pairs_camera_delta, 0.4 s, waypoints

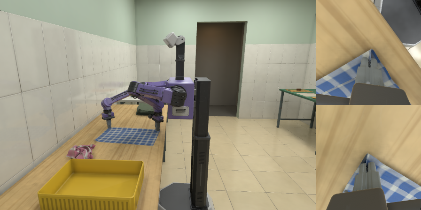R -419 185 1744, 4 96 26, 82 -18 54, 2. L -3 200 1670, -3 96 28, 58 24 -78, 2. Base. Camera 616, -1 -97 -24

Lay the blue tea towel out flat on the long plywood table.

R: position x=-2 y=-2 z=+0 rotation rx=+0.1 ry=-0.1 rz=+0.1 grip=+2 | L: position x=+2 y=-1 z=-1 rotation rx=+0.0 ry=+0.0 rz=-0.1 grip=-2
